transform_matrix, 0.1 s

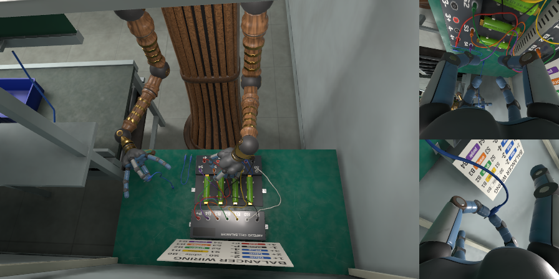R 652 -249 306, 82 58 0, 5 -7 100, 5, tips 0 -11 161, 116 0 177, 0 13 161, -118 0 177. L 576 82 228, 14 -48 -87, 49 79 -36, 60, tips 0 40 179, 40 0 179, 0 -40 179, -40 0 179. Base. Camera 931 175 1466, -39 -11 -92, -4 99 -10
right matrix: -0.577 0.052 0.815 0.652 0.813 -0.067 0.579 -0.249 0.084 0.996 -0.004 0.306; gripper: 0.005; thumb: 0.000 -0.011 0.161; index: 0.116 0.000 0.177; middle: 0.000 0.013 0.161; ring: -0.118 0.000 0.177
left matrix: -0.859 0.491 0.143 0.576 0.374 0.794 -0.480 0.082 -0.350 -0.359 -0.865 0.228; gripper: 0.060; thumb: 0.000 0.040 0.179; index: 0.040 0.000 0.179; middle: 0.000 -0.040 0.179; ring: -0.040 0.000 0.179
base: 0.000 0.000 0.000

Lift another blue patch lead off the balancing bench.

right matrix: -0.578 0.048 0.815 0.651 0.812 -0.068 0.580 -0.251 0.084 0.996 0.000 0.323; gripper: 0.000; thumb: 0.000 -0.002 0.153; middle: 0.000 -0.004 0.148; ring: -0.117 0.000 0.177
left matrix: -0.888 0.416 0.195 0.573 0.290 0.837 -0.464 0.039 -0.356 -0.356 -0.864 0.221; thumb: 0.000 0.039 0.179; index: 0.039 0.000 0.179; middle: 0.000 -0.039 0.179; ring: -0.039 0.000 0.179
